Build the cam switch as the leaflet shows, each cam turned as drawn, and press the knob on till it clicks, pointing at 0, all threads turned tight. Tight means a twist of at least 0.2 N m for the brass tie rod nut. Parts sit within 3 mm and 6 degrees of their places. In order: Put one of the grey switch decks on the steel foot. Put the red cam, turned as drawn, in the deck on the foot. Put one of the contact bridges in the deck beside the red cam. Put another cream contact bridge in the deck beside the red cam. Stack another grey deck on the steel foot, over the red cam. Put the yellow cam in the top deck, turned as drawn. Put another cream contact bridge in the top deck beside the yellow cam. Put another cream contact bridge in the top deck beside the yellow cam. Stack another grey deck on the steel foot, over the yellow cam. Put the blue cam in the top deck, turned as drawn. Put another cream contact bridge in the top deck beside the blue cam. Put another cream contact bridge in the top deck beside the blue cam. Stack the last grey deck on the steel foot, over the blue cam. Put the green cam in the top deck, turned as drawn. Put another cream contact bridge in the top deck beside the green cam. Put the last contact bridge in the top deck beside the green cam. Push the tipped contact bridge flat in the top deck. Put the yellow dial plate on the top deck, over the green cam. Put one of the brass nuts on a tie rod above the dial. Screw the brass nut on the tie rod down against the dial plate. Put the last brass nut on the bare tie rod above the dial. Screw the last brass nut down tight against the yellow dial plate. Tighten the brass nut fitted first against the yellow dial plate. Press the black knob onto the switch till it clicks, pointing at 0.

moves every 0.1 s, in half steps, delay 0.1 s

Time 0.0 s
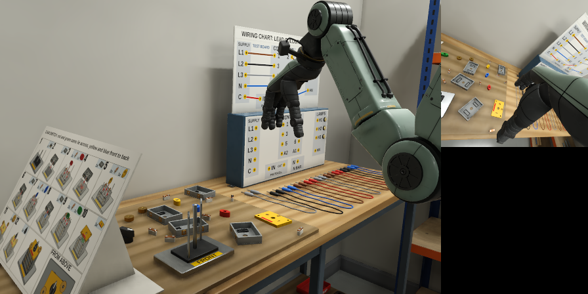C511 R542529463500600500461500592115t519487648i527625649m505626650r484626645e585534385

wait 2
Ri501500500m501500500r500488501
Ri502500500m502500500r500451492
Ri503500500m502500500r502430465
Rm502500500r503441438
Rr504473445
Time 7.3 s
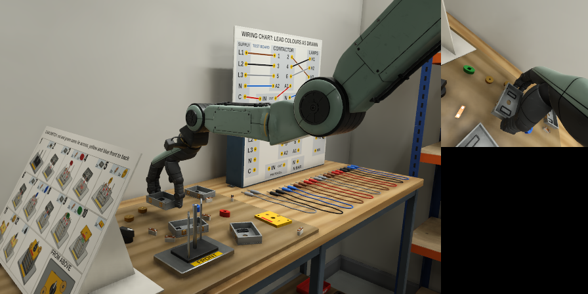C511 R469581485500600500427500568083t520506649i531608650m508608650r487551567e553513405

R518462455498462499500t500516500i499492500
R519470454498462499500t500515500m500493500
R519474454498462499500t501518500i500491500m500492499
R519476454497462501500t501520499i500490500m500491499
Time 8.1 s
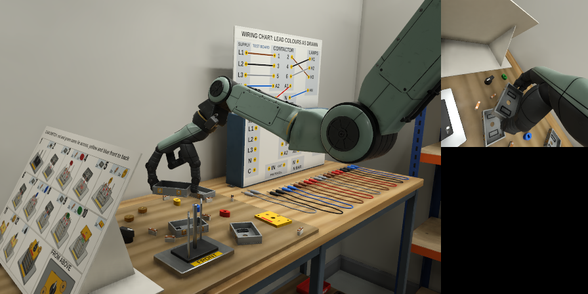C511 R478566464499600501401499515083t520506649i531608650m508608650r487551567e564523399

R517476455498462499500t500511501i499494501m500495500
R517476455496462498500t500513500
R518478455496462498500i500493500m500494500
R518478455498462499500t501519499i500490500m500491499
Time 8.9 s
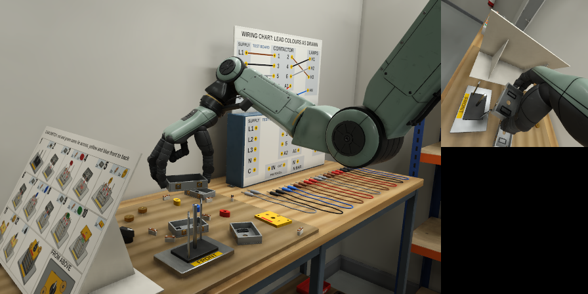C511 R485556445499600501407500463083t520506649i531608650m508608650r487551567e565524398

R517494455498464499500t501518499i499491500m500491499
R516508456496466498500t501516500m500492500
R515520463498468499500t501515500i500492501m500493500
R510532476498480499500t500513500i500493501m500494500
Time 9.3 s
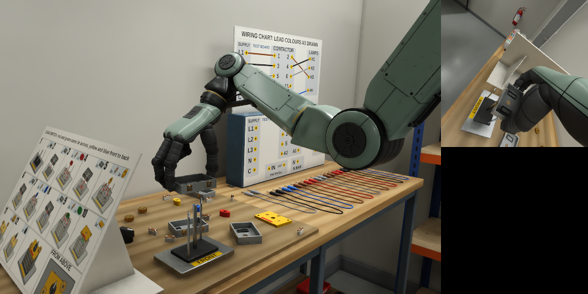C511 R489555435499600500421500439083t520506649i530608650m508608650r487551567e564524396

R504534488498490499500t500512500i500494500m500495499
R502522496t500515500i499492500m500493499
Rt501520499i499490500m500491499
Rt501519500
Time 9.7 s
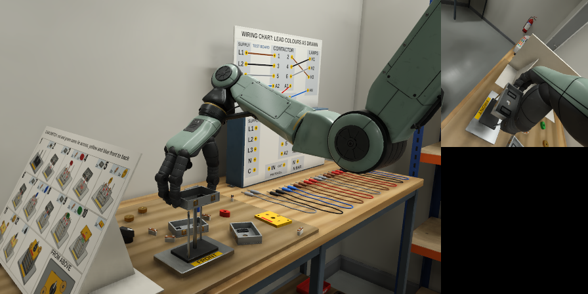C511 R491561432500600500428500431083t520506649i531608650m508608649r487551567e565525395

Rt500517500i500491501m500492500
Rt500514500i500493500m500494500
R500502500t500513500
R500506500503498499500t501518499i499490500m500491499
R500510500t501519499
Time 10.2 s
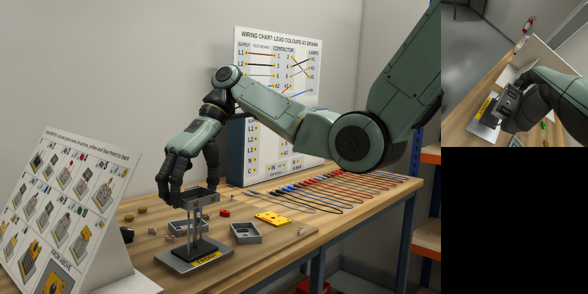C511 R491562432500600500428500431083t520506649i531608650m508609650r487551567e565525395

R500512500t501518500
R501518498t500515500i500492501m500493500
R500526500t500512500i500494500m500495500
R500540500t500510500
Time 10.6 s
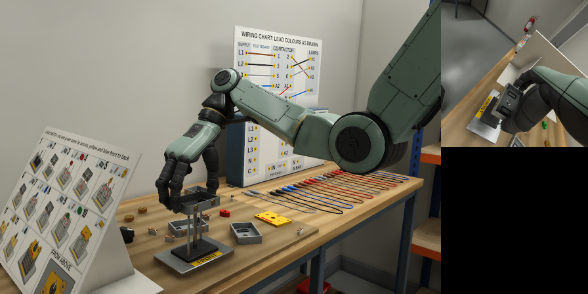C511 R491564432500600501428501430083t520506649i531608650m508608650r487551567e565525394

R500552500t500514500i499493500m500493499
R500560500t501515500i499492501
R500560500t501513500i500493501m500494500
R500556500t500512500i500494500m500495500
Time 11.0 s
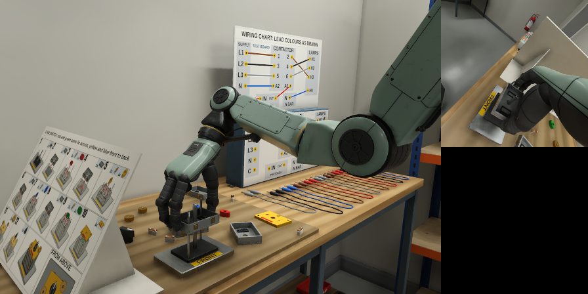C511 R491575432500600501428501430083t520506649i530608650m508608649r487551567e566526393

R501550498t500513500i500493500m500494500
R501536498t501517500i499491500m500492500
R500522500t501512500i499494500m500494499
R500510500t500503500i500498500m500499500
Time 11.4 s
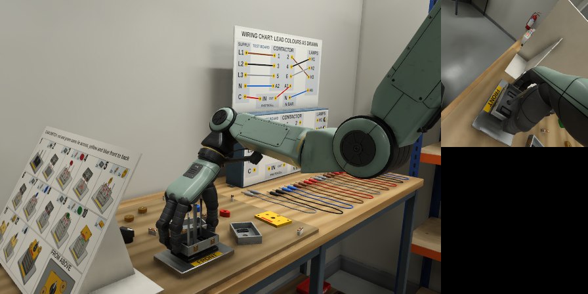C511 R491587432500600501428501430083t520506649i531608650m508608650r487551567e566526393

Rt500499500i500501500m500501500
hold
Rt500499500i500501500m500501500
Ri500501500m500501500
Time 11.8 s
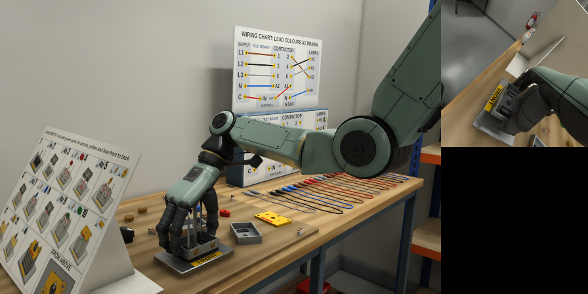C511 R491588432500600501428501430087t520504649i531609650m508610650r487551567e566526393

Rt500497500i500504500m500504500
Rt500493500i500506500m500506500r500499504
Rt500495500i500504500m500504500r500498506
Ri500501500m500501500r500499508
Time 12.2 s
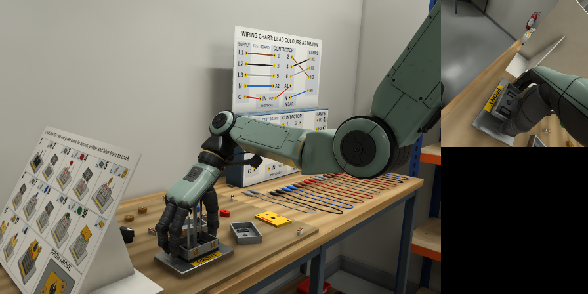C511 R491588432500600501428501430098t520498649i531615650m508615650r487550571e566526393

Rr500499507
Rr500499506
Rr500499504
hold
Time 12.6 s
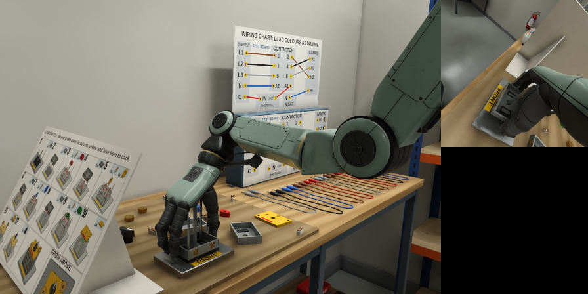C511 R491588432500600501428501430098t520498648i531614650m508615650r487549578e566526393

hold
R500480500
R500458500
R502438501
R502426501
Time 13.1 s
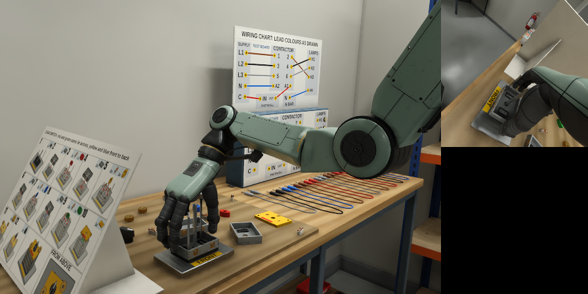C511 R491581432500600501428501430098t520498648i531614650m508615650r487548579e567527393

R502420501498502499500
R500428504498506499500
R502458514500518500500
R506488523500528500500t500503500i500497500m500498500
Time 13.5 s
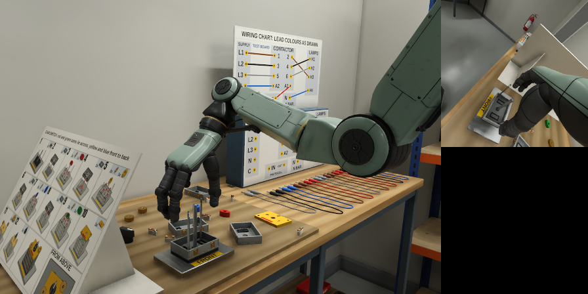C511 R491567432500600501427501432098t520498648i531614650m508615650r487548579e566526394

R509506527500532500500t500506500i500494500m500495500
R508508529500534500500t500509500i500491500m500491500
R508508529502536501500t500510500i500490500m500490500
R510508530502536501500t500511500i500489500m500489500
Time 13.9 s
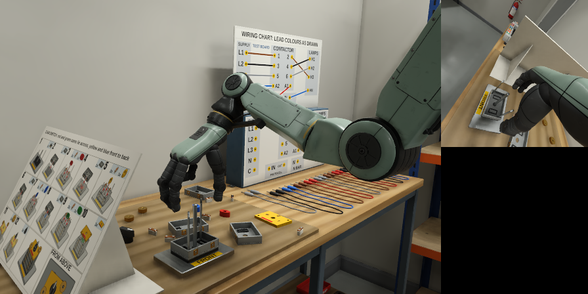C511 R492566438500600501413501451087t520503649i531608650m508610650r487548579e570528392

R510510530502536501500t500511500i500489500m500489500
R508510529502536501500t500511500i500489500m500489500
R508508529502536501500t500510500i500489500m500489500
R507508530504536502500t500509500i500489500m500489500
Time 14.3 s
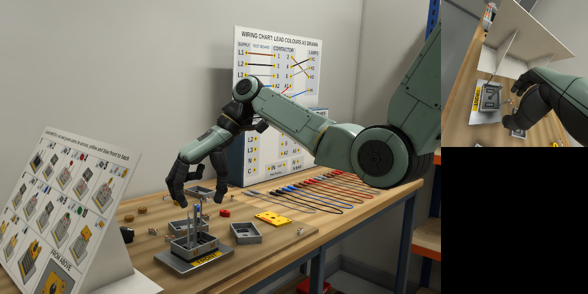C511 R494568444500600501403500477059t520517649i531594650m508595650r487548579e574530390

R507508530504536500500t500509500i500490500m500489500
R508510529503536499500t500509500i500496500m500495500
R508510529502536501500t500502500i500496500m500496500
R508508529502536501500t500503500i500498500m500498500
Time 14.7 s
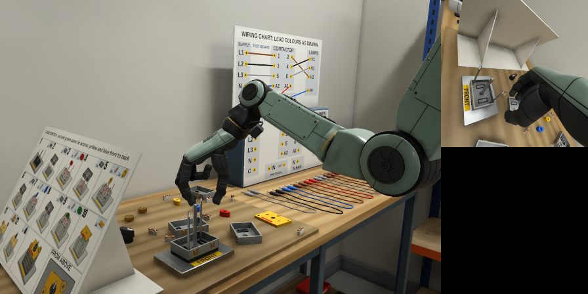C511 R496570451501600503400500505036t520528649i531582650m508583650r487548579e576532387

R510508530503536499500t500501500i500499500
R508510529503536499500t500508499i500497500m500496499r500500498
R508510529503536499500t500502500i500499500m500499500r500500501
R507508530503536499500t500504499i500498499m500498499r499500500
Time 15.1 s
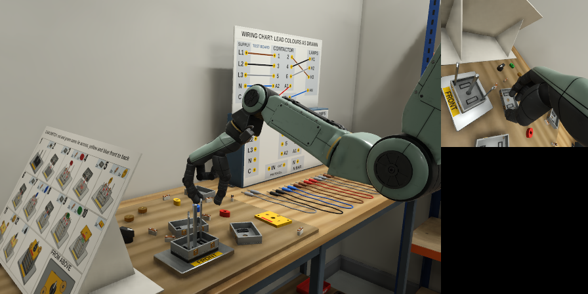C511 R498572459502600503406500535027t520533648i531579650m508579649r487548578e578533384

R507508530503536499500t499498500i500501500m500502500r500500501
R508508529503536499500
R508510529503536499500
R507510530503536499500m500500501
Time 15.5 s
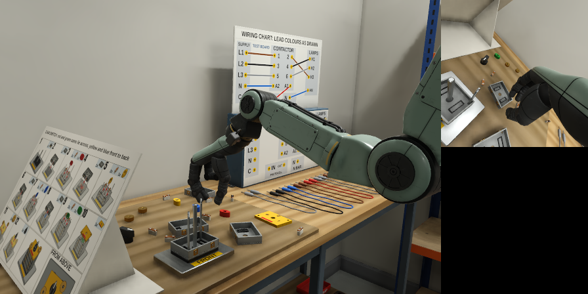C511 R499574465503600504420500560029t519533648i531580650m508581649r487548579e577533383

R507508530501536498500
R507506530501536498500
R510508530503538499500
R510510530503538499500
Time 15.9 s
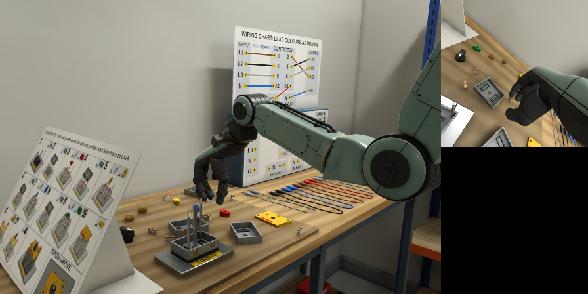C511 R501576472505600503440501580029t519532648i531580650m508580650r487548579e575532385

R508510529501536498500
R507508530501536498500
R507508530503536499500
R507508530503536499500
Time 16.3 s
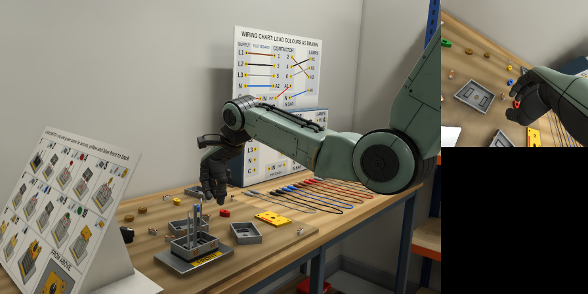C511 R503578478506600502461501592029t519532648i531580650m508580650r487548579e572530387

R507508530501536498500
R508510529501536498500
R510508530501536498500
R509508531501536498500
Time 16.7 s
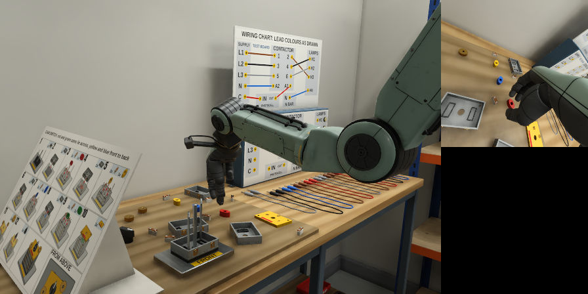C511 R505580485507600501491500600029t519532648i531580650m508580650r487548579e565526393

R507508530501534498500
R505510525501530498500
R504508518501522498500
R505506512501516498500
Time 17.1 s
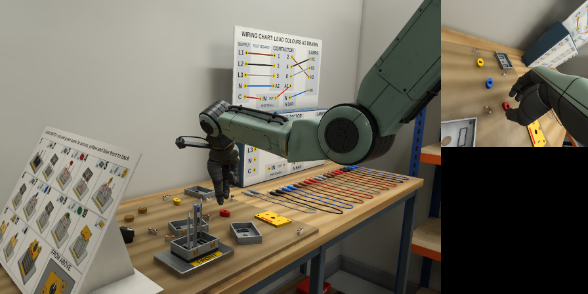C511 R506582491508600499514500599029t519532648i531580650m508580650r487548579e560521398

R504502506
R502500501500502500500
hold
R500500500
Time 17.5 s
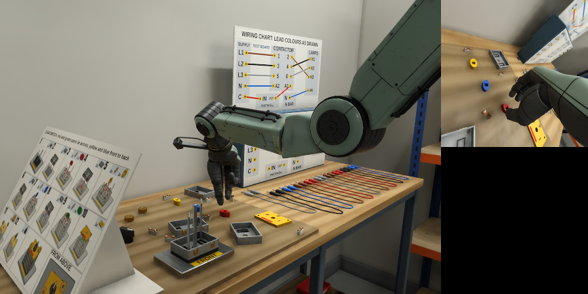C511 R507583492508600498521500598029t519532648i531580650m508580650r487548579e558519400

R500504500
R502516501
R503530499
R503538499
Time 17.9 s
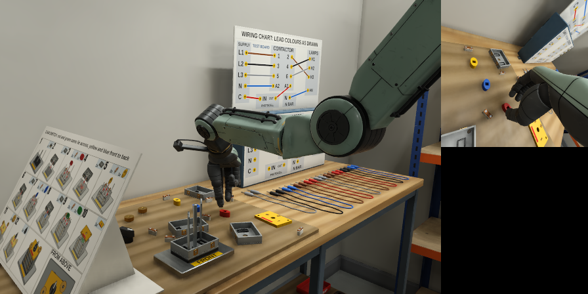C511 R507585493509600498521500598029t519532648i531580650m508580650r487548579e558519400

R503536499
R503528499
R503522499
R500512500
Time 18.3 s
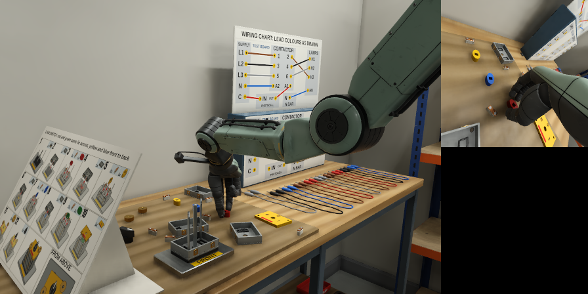C511 R507593492509600498521500598029t519532648i531580650m508580650r487548579e558519401

hold
R501506498498500499500i500502501
Rt500501501i500500501m500498500
Rt500504501i500496501m500494500
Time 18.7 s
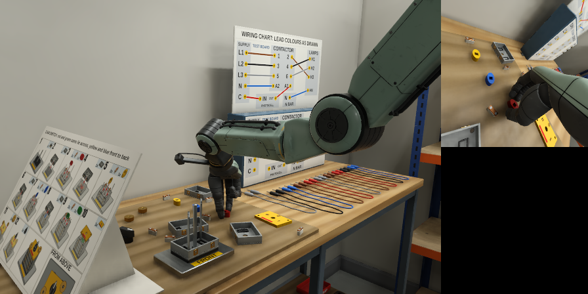C511 R507593493508600499521499598029t519532648i530579650m508580650r487548579e558519401

R501506498i501496500
Rt500506500i501494500m500494500
Rt500502499i500497499m500499499
Rt501506499i499495499m500497499r500500499
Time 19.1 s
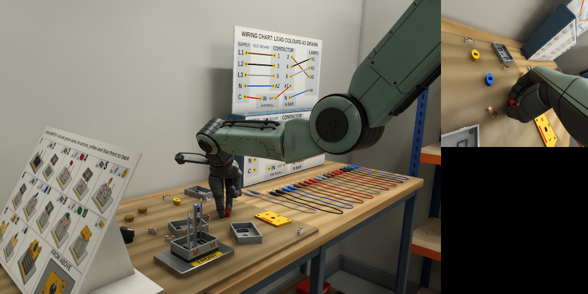C511 R508593493508600499521499598019t519537649i531577651m508573650r487548579e558519401

Rt501509497i499493498m500496498r500500497
Rt501512497i499491498m500494498r500500496
R500506496
R500496496t500508498m499494498r500500497
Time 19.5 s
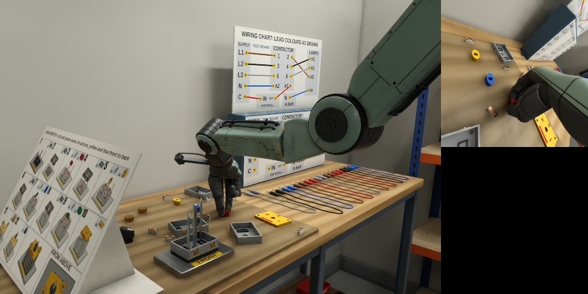C511 R507593493508600499521499598013t520541648i531574650m508573650r487548576e558519401

R500486496r500500497
R498476499t500507498i500497499r500500497
R499474502t500505498i500498499m500496498r500501497
R500484500r500501497
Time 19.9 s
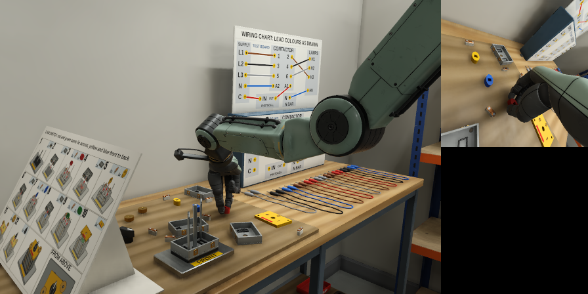C511 R507589492509600498521500598013t520541648i531572650m507572649r487548572e558519400

Rr500501497
Rr500501497
hold
R500496500
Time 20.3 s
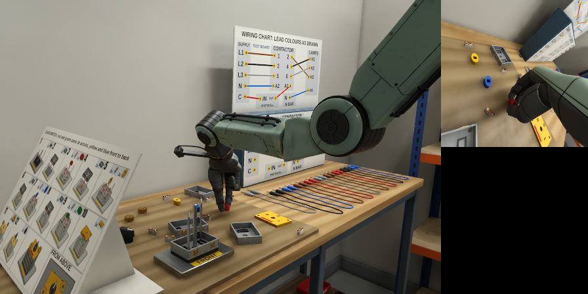C511 R507588492509600498521500598013t520540648i531572649m508572649r487550569e558519400

R498482495500496500500r499502499
R497466485500490500500
R493458470500482500500
R491456457500474500500
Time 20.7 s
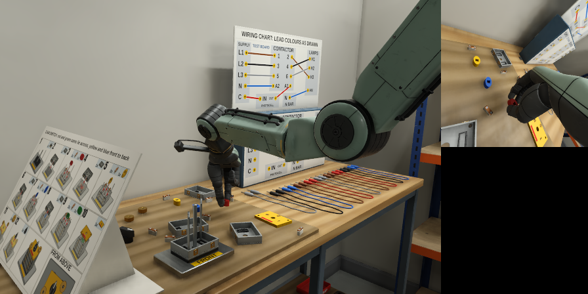C511 R507583490509600499516500599013t520540648i531572649m508572649r486552567e560521398

R486460448500468500500t500508498
R486464444498466499500t500509498i499497500m500495499
R486468444498464499500i499497499m500495498
R486470444500464500500i499496499m500494498
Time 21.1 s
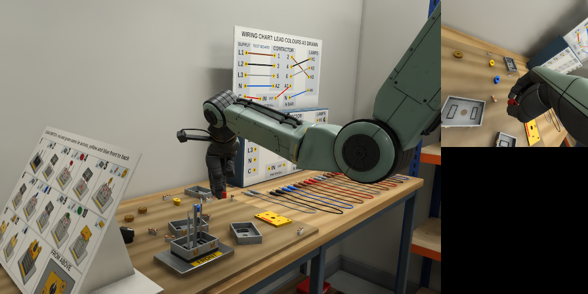C511 R504574479509600501492500600013t520541648i531572650m508572650r486552567e566527389

R484474443500464500500t499509498
R484474443498464499500
R484474443497464501500
R486474444497464501500
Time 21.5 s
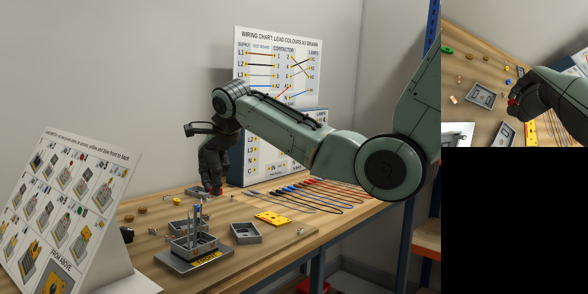C511 R501568466509600504465499594013t519541648i530572650m508572650r486552567e571532382

R486476444498464499500
R484474444498464499500
R484474443498464499500
R486474444499464502500
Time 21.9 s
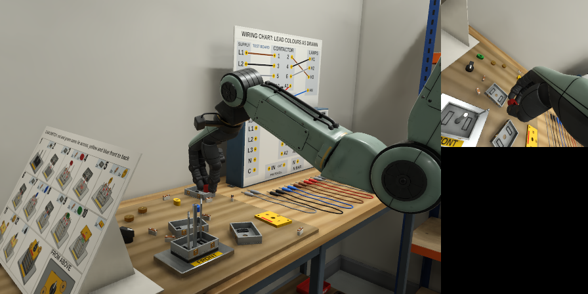C511 R497562454508600506441500580013t519541648i530572650m508572650r486552567e576534377

R486478444497464501500
R485478445498464499500
R485482445498466499500
R485488445497466501500
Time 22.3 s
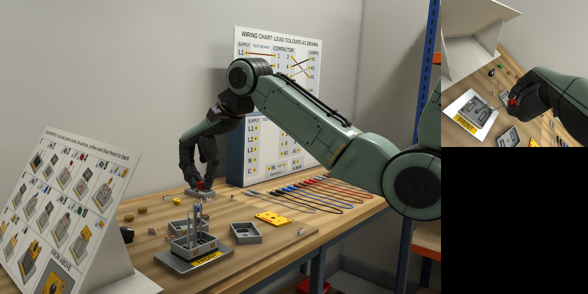C511 R494557440506600508419500559013t519541648i530572650m508572650r486552567e579536373

R486500448497466501500
R488510453500470500500
R493522470500480500500
R497530485497490501500t500506498i500499500m500495498
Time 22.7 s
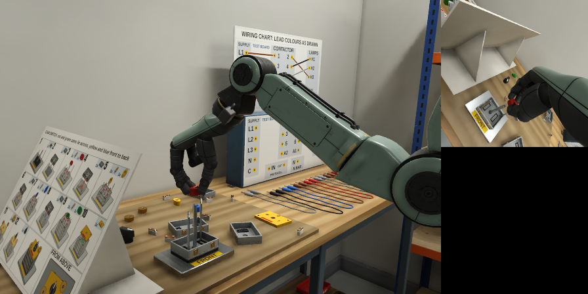C511 R491558430504600509408500540013t519541648i530572650m508572650r486552567e581537370

R498522495
hold
hold
hold
R500500500502502501500
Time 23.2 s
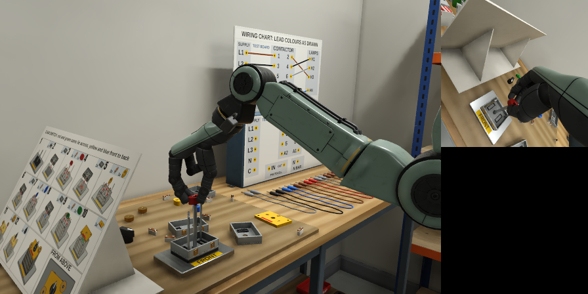C511 R491561429503600508408500539013t519540648i531572650m508572650r486552567e582537369

R500500500501504503500
R501500498
R501500498501504503500
R500500500501504503500
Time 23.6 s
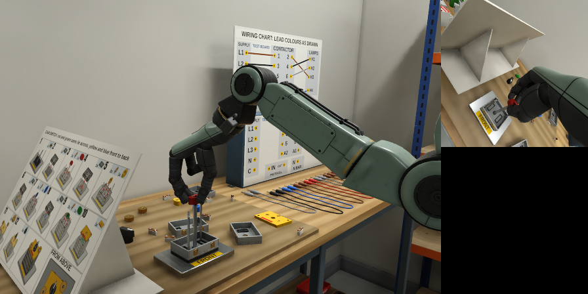C511 R491561429502600508409499541013t519540648i531572650m508572650r486552567e583537368

R500500500501504503500
R500500500501504503500
R501500498
R501502498499502502500
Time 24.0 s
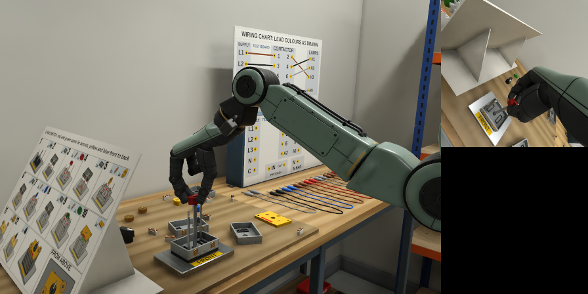C511 R491561429501600509410497543013t519540648i531572650m508572650r486552567e584537368

R501506498499502502500
R502510501
R502512501
R500508500
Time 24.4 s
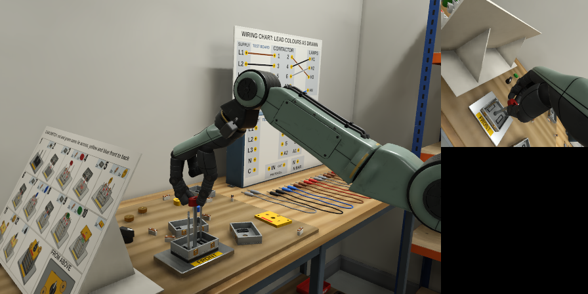C511 R491563429500600508410496544013t519540648i531572650m508572650r486552567e585538367

hold
R500500500
hold
R500502500
R500518500
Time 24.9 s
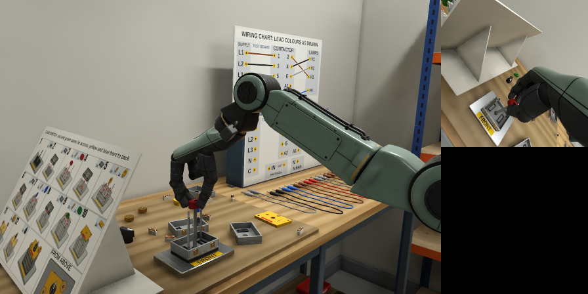C511 R491564429500600508410496544013t519540648i531572650m508572650r486552567e585538367

R500534500
R500548500
R500558500
R500560500
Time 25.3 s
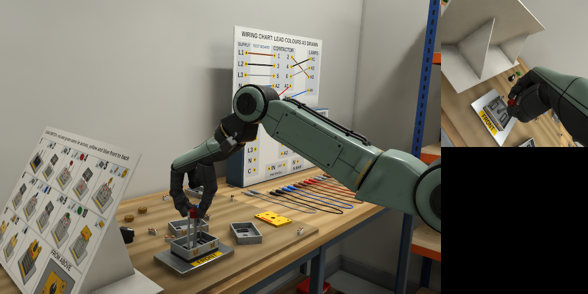C511 R491570429500600508410496544013t519540648i531572650m508572650r486552567e586538366

R500554500t501507498m500494497
R500538500
R500524500t501505499m500496499
R500510500t500502500i500499500m500499500
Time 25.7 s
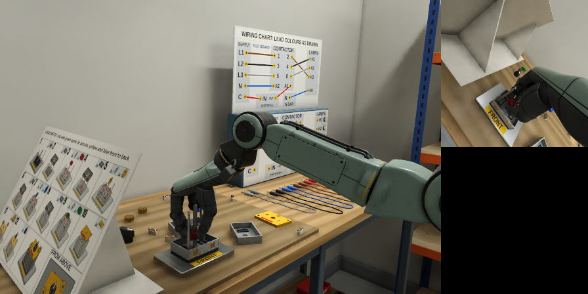C511 R491582429500600508410496544013t520540648i531572650m508572649r486552567e589538364

Rt499500500i500501500m500501500
Rt499500500
Rt499499500i500501500m500501500
Ri500502500m500501500
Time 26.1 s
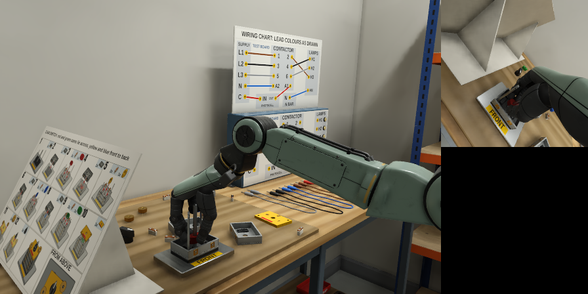C511 R491583429500600508410496544015t520539649i531573650m509573650r486552567e589538364

Rt500497499i500503500m500503500
hold
Rt500498500i500502500r500499501
Rr500498505
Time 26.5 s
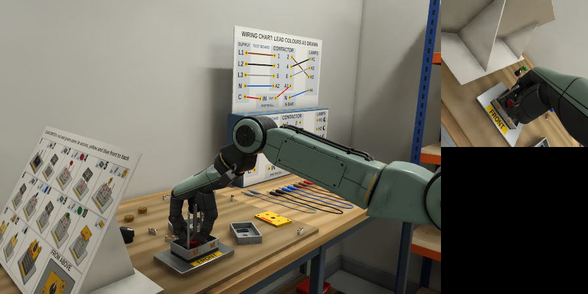C511 R491583429500600508410496544020t519537648i531576650m509576650r486552567e589538364

hold
hold
R500484500
R500464500
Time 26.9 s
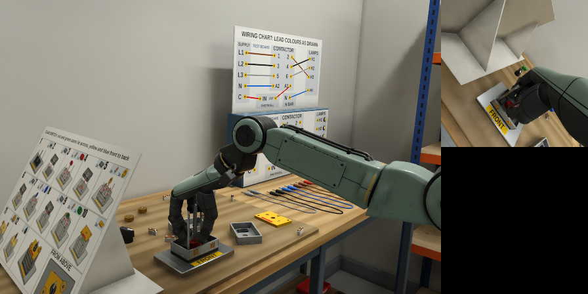C511 R491583429500600508410496544021t519536648i531577650m509576650r486550572e589538364

R500442500r501499503
R500426500r501499505
R499418502r501499505
R498422504497496501500t500498500i500502500m500502500r500499504
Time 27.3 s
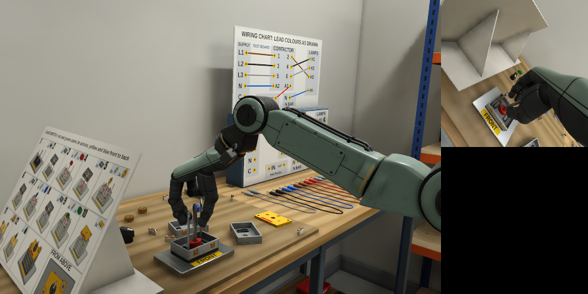C511 R491571429499600509410496544022t519536648i531577650m509576650r487549575e587538365

R492438512494486504500t500495500i500505500m500505500
R486456522490476506500r500500502
R484478528487472507500
R484494528486470506500
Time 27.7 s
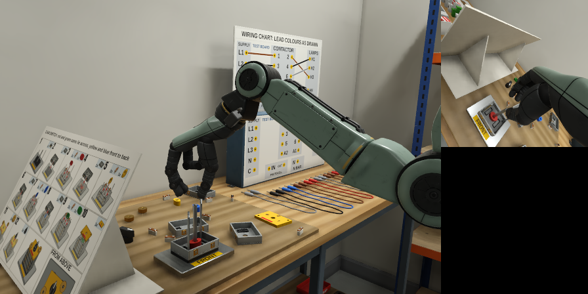C511 R489557431496600505407495535030t519532649i531581650m509580650r487548579e581536372

R484504528486470506500
R482508527487470504500
R482512527487470504500
R481514528486470506500
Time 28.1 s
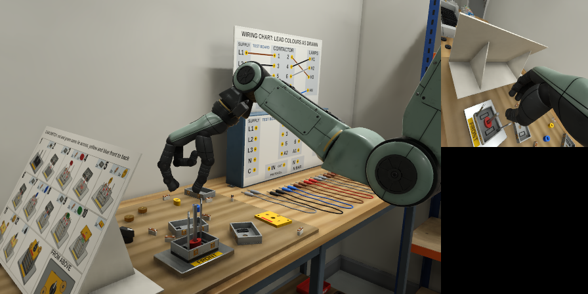C511 R485558437492599493401493513031t519531648i531582650m509581650r487549580e575533382

R481516528485470503500
R481516528486470502500
R482516527486472502500
R483516525487474500500
